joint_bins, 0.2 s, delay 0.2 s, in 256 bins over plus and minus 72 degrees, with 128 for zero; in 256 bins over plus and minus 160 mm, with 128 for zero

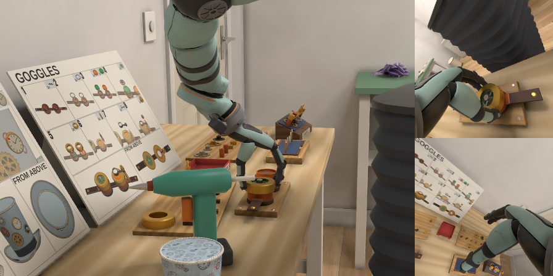R joints 123 43 -92 116 -124 89 -105, 406 2 407, 0 0 -100, 100 0 0, 81, tips 13 -10 103, 18 89 104, 3 90 105. L joints 61 55 -94 95 135 -59 -81, 334 173 51, 0 -1 -100, 61 79 -1, 49, tips 13 -9 105, 20 -71 105, 5 -70 105. Torso joints 363. Camera -214 1082 374, 57 -79 -22, -81 -58 -3

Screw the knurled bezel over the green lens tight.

128 128 128 128 128 128 128 255 128 128 128 128 128 128 128 128 128 125 137 126 138 118 157 147 166 128 129 128 128 127 128 128 126 128 128
